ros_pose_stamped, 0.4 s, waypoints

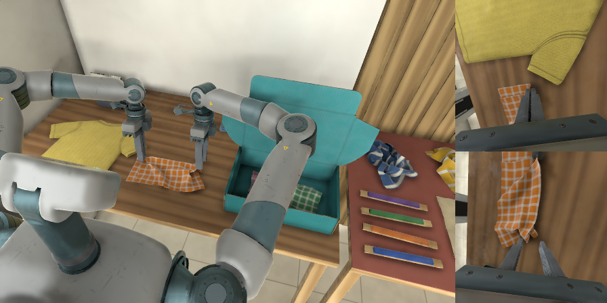R 592 -41 37, -21 0 -98, 98 0 -21, 44. L 570 184 21, -21 -4 -98, 98 0 -21, 2. Base. Camera -126 -287 840, 70 15 -70, 24 -97 3
right_pose: {position: {x: 0.5915, y: -0.0413, z: 0.0367}, orientation: {x: -0.703, y: -0.704, z: 0.074, w: 0.076}}
right_gripper: {position: 0.0441}
left_pose: {position: {x: 0.5705, y: 0.1836, z: 0.0213}, orientation: {x: -0.703, y: -0.704, z: 0.086, w: 0.060}}
left_gripper: {position: 0.0022}
base: {forward: 0.0000, left: 0.0000, turn_left: 0.000}

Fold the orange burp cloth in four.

right_pose: {position: {x: 0.5890, y: -0.0304, z: 0.0776}, orientation: {x: -0.651, y: -0.757, z: 0.041, w: 0.046}}
left_pose: {position: {x: 0.5705, y: 0.1837, z: 0.0208}, orientation: {x: -0.703, y: -0.704, z: 0.086, w: 0.060}}
left_gripper: {position: 0.0000}
base: {forward: 0.0000, left: 0.0001, turn_left: 0.000}
